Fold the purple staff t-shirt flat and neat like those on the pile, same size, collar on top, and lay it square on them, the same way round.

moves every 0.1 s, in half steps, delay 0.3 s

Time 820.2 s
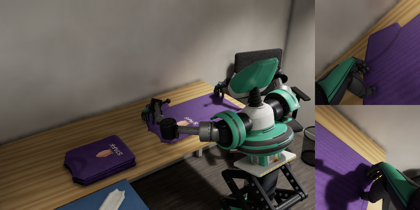C530 R608800788500600500448500586049t515515625i521579625m504579625r487580622l472582609e679723713 L479799711500600500552501414050t515486624i521421625m504420625r487419622l472418609e507746606

R500502500
R500504500 L500504500t500500501
R500506500m499501500 L500506500i500500501m500500501
L500508500
R500508500
hold
Lt500501500
hold
Rt501498499 Lt500501499i501500499m500500499
Rt501504500i500496500m500496500r500496500l500494500 Lt500496499i500506499m500505499r500505500l500504500
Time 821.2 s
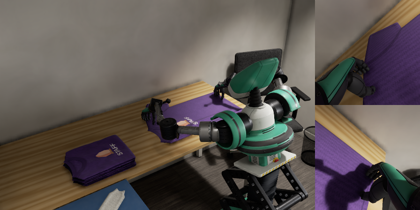C530 R608800787500600500448500586050t514515624i521579625m503580625r487580622l472582609e679723713 L479799711500600501552501414050t515486625i521421626m504421626r487419622l472418609e507746606

Ri500495500m500495500r500495500 Lt500495500
Rr500495500l500494500 Li500505500r500505500l500504500
Rt500505500i501495500m500495500r500495500l500494500 Lt500495500i500504500m500504500r500506500l500504500
Ri501496500m500495500r500495500l500494500 Li500504500m500504500r500506500l500504500
Rt500505500i500496500m500495500r500495500l500494500 Lt501495499i500504500m500504500r500506500l500504500
Ri500496500m500495500r500495500l500495500 Lt501495500i500504500m500504500r500506500l500505500
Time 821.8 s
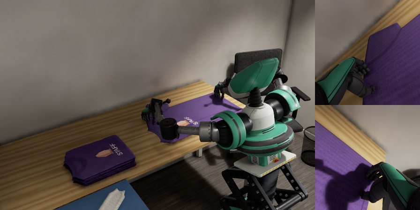C530 R608800787500600500448500586044t515516624i520575625m504575625r487575622l472575609e679723713 L479799711500600501552501414043t514483625i521426625m504425625r487425622l472422609e507746606

Rt501505500i500496500m500495500r500495500l500495500 Li500504500m500504500r500506500l500505500
Rt501506500i500496500m500495500r500495500l500495500 L499508498t500496500i500504500m500504500r500506500l500505500
Rt501506500i500496500m500495500r500495500l500495500 Lt500495500i500504500m500504500r500506500l500505500
Rt500506500i500496500m500495500r500495500l501495500 Lt500495500i500504500m500504500r500506500l500505500
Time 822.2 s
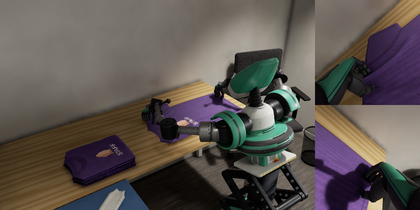C530 R608800787500600500448500586036t514518625i521570625m504569625r487569622l472568609e679723713 L479799711500600501552501414034t515480624i521430625m504430625r487433622l472428609e507746606

Rt500507500i500496500m500495500r500495500l501495500 Lt500495500i500505500m500504500r500506500l500506500
Rt500507500i500496500m500495500r500495500l500495500 Lt500494500i500505500m500504500r500506499l500506500
Rt500508499i500496500m500495500r500495500l500496500 Lt500494500i500505500m500504500r500506499l500506500
Rt501508499i500495500m500495500r500495500l500496500 Lt500494500i500505500m500504500r500506500l501506500
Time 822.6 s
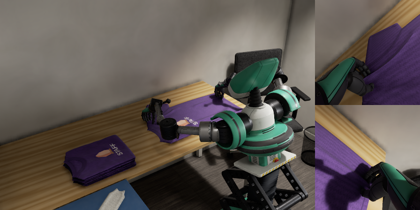C530 R608800787500600500448500586027t515522625i521565625m504563625r487563622l472562609e679723713 L479799711500600501552501414027t515477625i521434625m504435625r487440622l472434609e507746606

Rt501508499i500495500m500495500r500495500l500495500 Lt500493500i500505500m500504500r500505500l501506500
Ri500495500m500495500r500495500l500495500 Lt500493500i500505500m500504500r500505500l500506500
Rt500505500i500495500m500495500r500495500l500495500 Lt501492499i500506500m500505500r500505500l500506500
Rt500505500i500495500m500495500r500494500l500495500 Lt501491499i500506500m500505500l500506500
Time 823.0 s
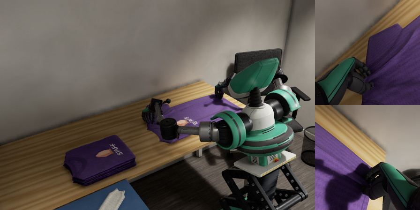C530 R608800787500600500448500586015t515529624i521559625m504557625r487556622l472556609e679723713 L479799711500600501552501414017t514472625i521440626m504440625r487447622l472442609e507746606

Rt500506500i500495500m500494500r500494500 Lt501491499i500507499m500505500
Rt500507500i500494500m500494500 Li500508499m500505500
Rt500503499i500494498 Lt500493500i500508499m500506500
Rt500508498m501497499 Lt500498499m500506499
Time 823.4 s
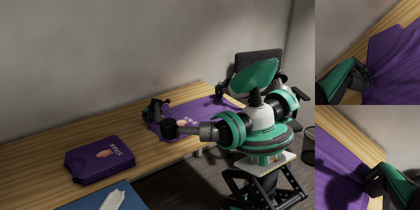C530 R607800787499600500448500586007t515532625i521554626m504552626r487550622l472550609e679723713 L479798711500600501552501414006t515465625i521445626m504445626r487453622l472450610e507746606

Rt502524492i499489496m501493496 Lt500492498m500503499
Rt504537484i498485492m501490494 Lt502476491i498513495m501507496
Rt505542479i498481490m501489494 Lt504463483i497519491m501509494
Lt506458478i497523489m501511494
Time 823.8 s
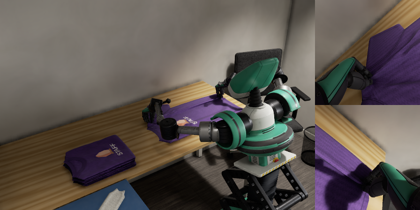C530 R608800788499600500448500586000t515533625i521548625m504548626r487547622l472548609e679723713 L479798711500600501551501414000t515465626i522449626m504450626r487453622l472451610e507746606

hold
hold
Ri498478489
Rm501489494
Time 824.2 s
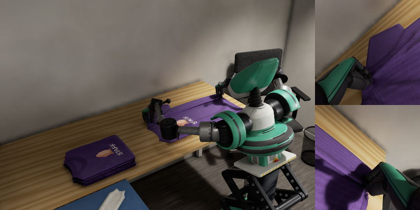C530 R608800787500600500448500586000t516537625i521550626m504547625r487547622l472548609e679723713 L479799711500600501551501414000t515463625i521449626m504450626r487453622l472451610e507746606

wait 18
R502500499 L499502498
R502490496 L500494496
R504482495 L503484493
R506472494 L504474491
R507470489 L507468489
R509470488 L508468486
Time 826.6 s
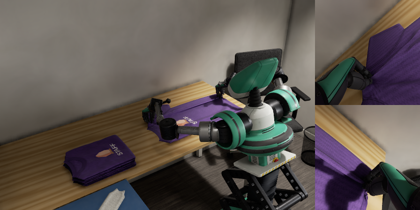C530 R608800787500600500448500586000t516537625i521551626m504547625r487547622l472548609e680723713 L479798710500600500552500414000t515462625i521449626m504450626r487453622l472451610e506746606

R511470484 L510468485
R512468481 L511470484
R513466478 L513468478
R515466475 L515466475e493482476
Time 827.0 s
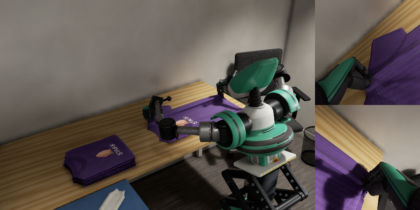C530 R609794785500600500448500586000t516537625i521551626m504547625r487547622l472548609e683720712 L480792708500600500552501414000t515462625i521449626m504450626r487453622l472451610e505744603

R517464474 L516462472e492480472
R519464470 L518464471
R520466467 L520464467
R521464464 L522462466
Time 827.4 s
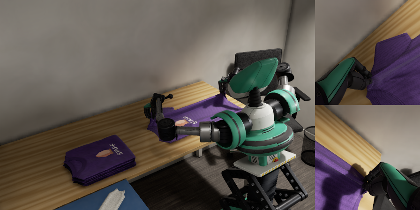C530 R612787780500600500448499586000t516537625i521551626m504547625r487547622l472548609e689716709 L483785704500600500551501414000t515462625i521449626m504450626r487453622l472451610e504742598

R522462463 L522462463
R524460462 L522462463
R526462461e543504479 L523460461
R525462460e542508480 L523460461
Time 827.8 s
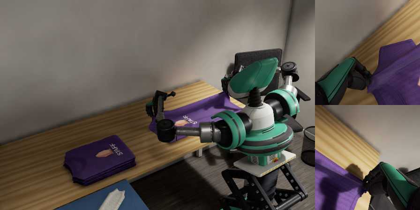C530 R616780774499600500448499586000t516537625i521551626m504547625r487547622l472548609e696714706 L487778697499600500551501414000t515462625i521449626m504450626r487453622l472451610e503739592

R525462460e539508479 L525462460
R523458461e536504478 L524458462
R524460462e534510479 L524460462
R522458463 L522458463
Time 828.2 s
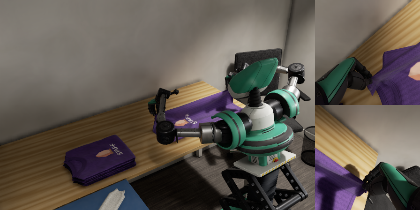C530 R621772766499600500448499586000t516537625i521551626m504547625r487547622l472548609e705715701 L492770689499600500551501414000t515462625i521449626m504450626r487453622l472451610e502737584

R524462462 L522462463
R522460463 L521458464
R522460463 L522458463
R522460463 L522460463
